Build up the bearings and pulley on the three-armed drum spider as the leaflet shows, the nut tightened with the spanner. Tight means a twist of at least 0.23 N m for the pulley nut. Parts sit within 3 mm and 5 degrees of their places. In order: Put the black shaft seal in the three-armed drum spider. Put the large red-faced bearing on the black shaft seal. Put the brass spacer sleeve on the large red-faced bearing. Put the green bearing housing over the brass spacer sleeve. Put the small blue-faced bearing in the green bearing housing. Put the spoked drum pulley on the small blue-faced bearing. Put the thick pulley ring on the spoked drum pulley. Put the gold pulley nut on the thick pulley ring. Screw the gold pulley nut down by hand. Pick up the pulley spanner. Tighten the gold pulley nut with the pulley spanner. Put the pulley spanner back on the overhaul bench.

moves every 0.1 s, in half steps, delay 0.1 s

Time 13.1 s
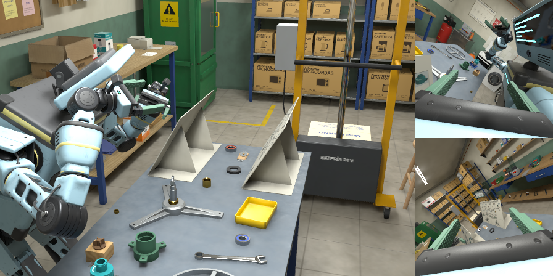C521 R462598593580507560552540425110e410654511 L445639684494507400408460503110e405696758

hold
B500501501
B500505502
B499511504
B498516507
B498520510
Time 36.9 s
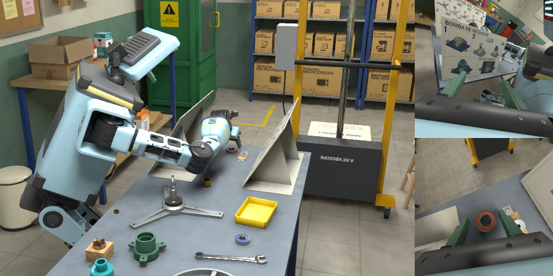C521 R529706757526579555590500457066e492675654 L431638791548545425427473437077e363678840

R498522500
R500518500
hold
R500502500
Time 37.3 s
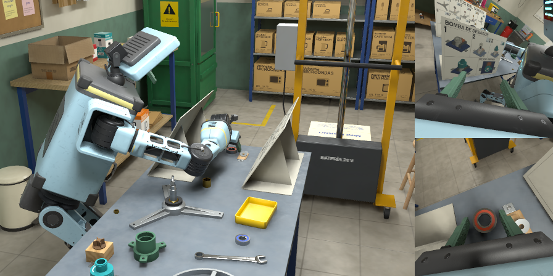C521 R528710757526579555590500457066e491677654 L431638791548545425427473437077e363678840

hold
R500502500500500500472
hold
hold
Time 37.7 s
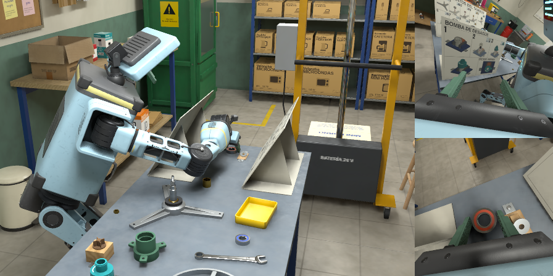C521 R528711757526579555590500457051e491677654 L431638791548545425427473437077e363678840

hold
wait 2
R500468500500502500500
R500436498500504500500
R499408494500506500500
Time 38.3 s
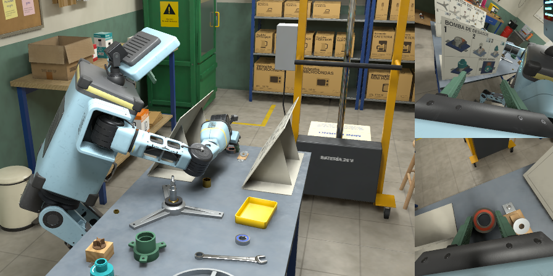C521 R528709757527579555590500456050e491676654 L431638791548545425427473437077e363678840

R499400484500510500500
R497406459500516500500
R496426430500522500500
R494444410500528500500
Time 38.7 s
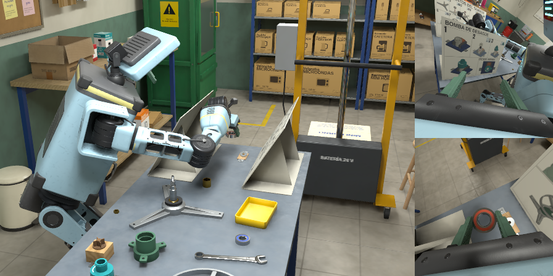C521 R528688753531579553586500449050e494667652 L431638792548545425427473437077e363678840

R491454399500532500500
R492458393500534502500
R492460395500536502500
R493462401500536500500
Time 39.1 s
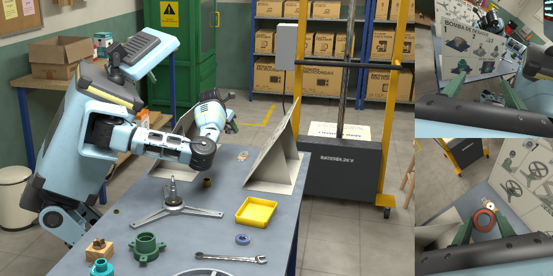C521 R526677732542579545572500431050e495664637 L431638791548545425427473437077e363678840

R494464410498532500500
R494474428498524502500
R497486449500516502500
R498496465500510500500
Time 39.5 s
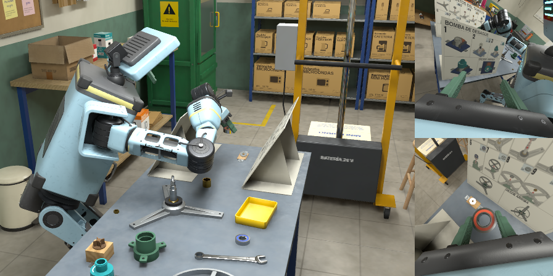C521 R524670713551579534555500416050e494661625 L431638791548545425427473437077e363678840

R498498477500506500500
R498500489
hold
R500500500
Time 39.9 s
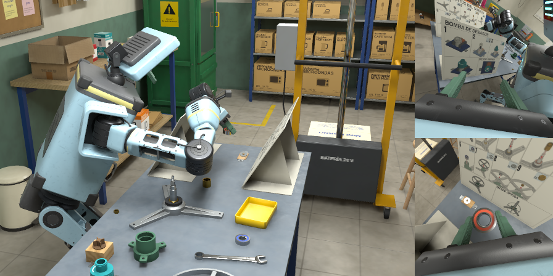C521 R524669707553579531550500414050e493661622 L431638791548545425427473437077e363678840

hold
hold
B499499494
B498498483
B497497470
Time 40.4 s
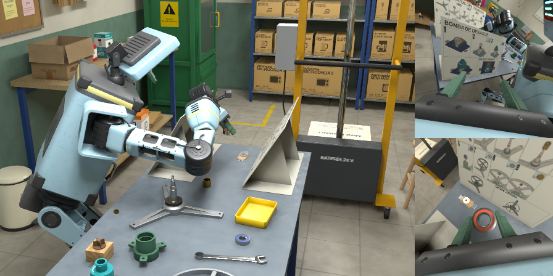C521 R524669705553579530549500413050e493661621 L432638791547545424426473438077e364678840

B495496458
B494495448
B493495440
B492494433
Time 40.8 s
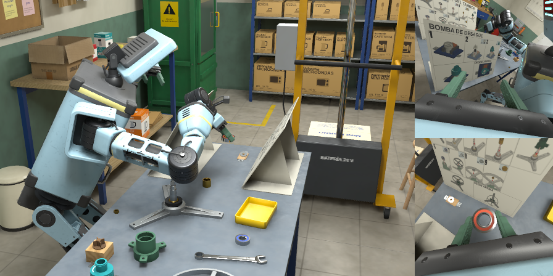C521 R521669684557579523537500407050e481661606 L442638781536545418418473449077e379678839

B491493428
B490493424
B490493423
B491493425
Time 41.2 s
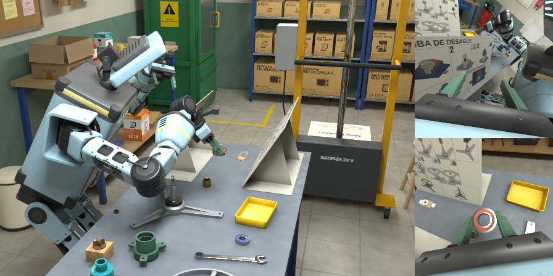C521 R511669649560579510516500401050e455661583 L455638762517546413409473468077e406678833

B492493428
B492494433
B493495440
B494495449
